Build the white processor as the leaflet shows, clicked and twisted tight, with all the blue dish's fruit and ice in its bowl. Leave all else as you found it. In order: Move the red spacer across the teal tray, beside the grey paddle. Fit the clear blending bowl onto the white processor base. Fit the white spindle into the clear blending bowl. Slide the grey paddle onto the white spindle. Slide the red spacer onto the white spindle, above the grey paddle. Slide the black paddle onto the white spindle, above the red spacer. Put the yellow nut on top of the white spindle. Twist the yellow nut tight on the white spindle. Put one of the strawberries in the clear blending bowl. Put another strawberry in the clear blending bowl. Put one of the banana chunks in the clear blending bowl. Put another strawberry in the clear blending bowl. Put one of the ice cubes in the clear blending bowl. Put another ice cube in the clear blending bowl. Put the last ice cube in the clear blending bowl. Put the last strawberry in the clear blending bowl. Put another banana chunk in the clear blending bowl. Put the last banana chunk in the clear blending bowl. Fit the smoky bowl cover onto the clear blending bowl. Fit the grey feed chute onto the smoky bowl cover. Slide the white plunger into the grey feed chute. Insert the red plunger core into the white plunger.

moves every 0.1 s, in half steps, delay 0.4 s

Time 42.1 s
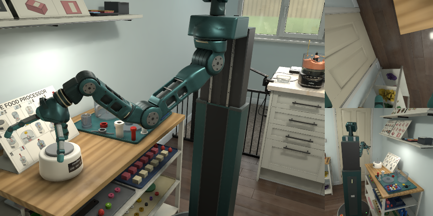C520 R405609453470594482593532516148t500392635i594554637m406554638e483598497

B503500421
B503500418
B503500417
B503500416
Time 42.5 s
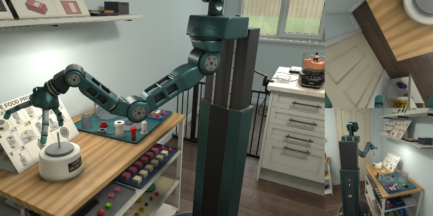C520 R387609487467594489595532496148t500392635i594554637m406554638e472598515

B503500415
R501498501 B503499415
B503499415
R500500500 B502499418
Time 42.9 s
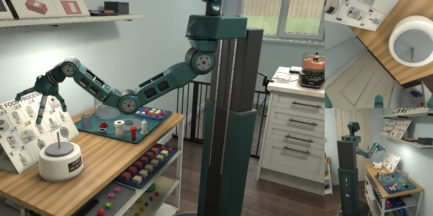C520 R375609530466594497591532473148t500392635i594554637m406554638e464598536

B502499419
B503499421
B503499424
B502499429
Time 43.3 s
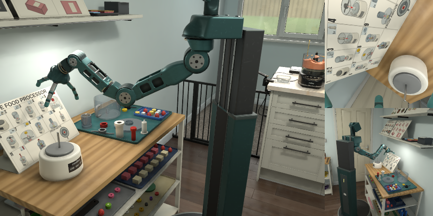C520 R375609577466594506581532451148t500392635i594554637m406554638e463598560

B502499432
B502499437
B502500442
R499500499 B502500447
